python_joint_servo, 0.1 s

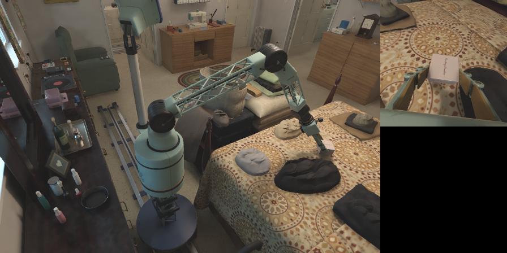R joints 17 61 86 -108 17 128, 1045 -401 92, 49 -44 -75, -66 -75 0, 93. Torso joints 232. Base. Camera -325 -938 1135, 39 69 -61, 87 -49 0
arm.servo_j([0.291, 1.065, 1.498, -1.883, 0.295, 2.232])
arm.gripper.move(0.093)
torso.move(0.232)
base.move(0.000, 0.000, 0.000)

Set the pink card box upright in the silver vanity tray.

arm.servo_j([0.300, 0.979, 1.569, -1.769, 0.258, 2.075])
arm.gripper.move(0.091)
